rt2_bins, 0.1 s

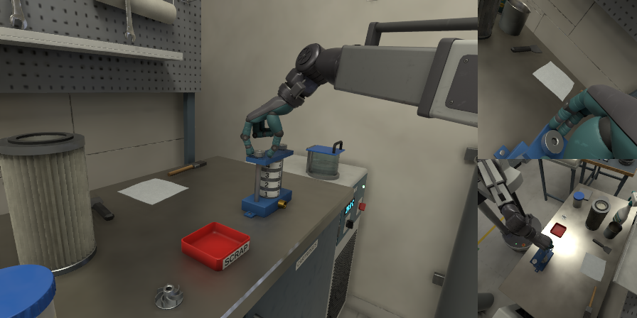R 726 -185 163, -1 1 -100, 96 29 -1, 36, tips 15 22 121, 24 73 123, 6 73 123, -9 31 76, -18 32 67. Base. Camera 330 340 319, 64 -72 -26, -74 -67 4

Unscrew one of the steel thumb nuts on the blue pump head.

0 128 128 128 128 128 86 157 128 128 128 128 128 128 128 128 128 128 128 128 128 128 128 128 128 128
